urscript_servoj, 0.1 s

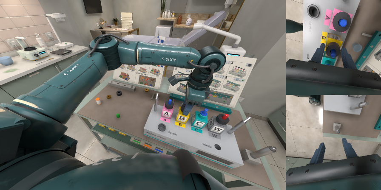R joints 122 79 -102 119 -75 104 112, 350 -352 225, 0 0 -100, 94 33 0, 49. L joints 99 7 -92 89 -81 90 -6, 418 -49 159, 0 0 -100, 100 3 0, 47. Torso joints 405. Base. Camera 107 30 478, 68 26 -68, 36 -93 0
servoj([2.1212, 1.3805, -1.7766, 2.0812, -1.3163, 1.8081, 1.9512]) # right
rq_move(141) # right
servoj([1.7258, 0.1156, -1.6023, 1.5507, -1.4161, 1.5631, -0.1126]) # left
rq_move(146) # left
set_torso([0.405])
set_base([0.000, 0.000, 0.0000])

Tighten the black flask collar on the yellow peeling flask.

servoj([1.7430, 0.1160, -1.6224, 1.5509, -1.3974, 1.5450, 0.4070]) # left
set_base([0.000, 0.000, -0.0002])
